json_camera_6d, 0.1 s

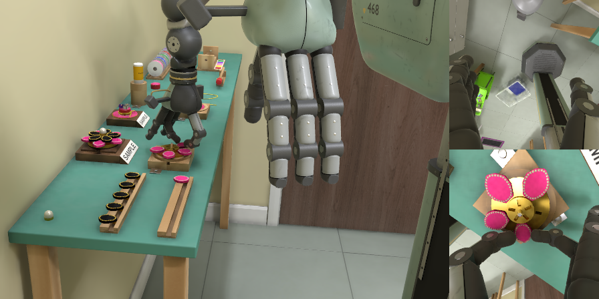R -97 -11 1183, -5 93 37, -72 -29 63, 18, tips 0 -19 129, 23 90 139, 0 16 130, -23 90 139. L 49 -15 496, -4 92 39, -24 -39 89, 126, tips 0 76 145, 23 -74 147, 0 -74 147, -23 -74 147. Base. Camera 488, 4 -92 -39
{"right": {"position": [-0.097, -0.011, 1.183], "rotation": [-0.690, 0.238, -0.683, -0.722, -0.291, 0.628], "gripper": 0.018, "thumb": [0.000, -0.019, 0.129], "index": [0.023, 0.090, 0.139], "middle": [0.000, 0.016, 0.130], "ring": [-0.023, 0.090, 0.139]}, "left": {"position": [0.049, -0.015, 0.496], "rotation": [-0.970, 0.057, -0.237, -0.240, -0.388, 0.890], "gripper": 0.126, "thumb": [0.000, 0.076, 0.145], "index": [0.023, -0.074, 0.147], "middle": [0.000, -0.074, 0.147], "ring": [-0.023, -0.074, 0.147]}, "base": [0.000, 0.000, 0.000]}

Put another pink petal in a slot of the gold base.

{"right": {"position": [-0.097, -0.011, 1.183], "rotation": [-0.690, 0.238, -0.683, -0.722, -0.291, 0.628], "gripper": 0.017, "thumb": [0.000, -0.019, 0.129], "index": [0.023, 0.091, 0.139], "middle": [0.000, 0.016, 0.130], "ring": [-0.023, 0.090, 0.139]}, "left": {"position": [0.049, -0.015, 0.496], "rotation": [-0.970, 0.057, -0.236, -0.240, -0.388, 0.890], "gripper": 0.126, "thumb": [0.000, 0.076, 0.145], "index": [0.023, -0.074, 0.147], "middle": [0.000, -0.074, 0.147], "ring": [-0.023, -0.074, 0.147]}, "base": [0.000, 0.000, 0.000]}
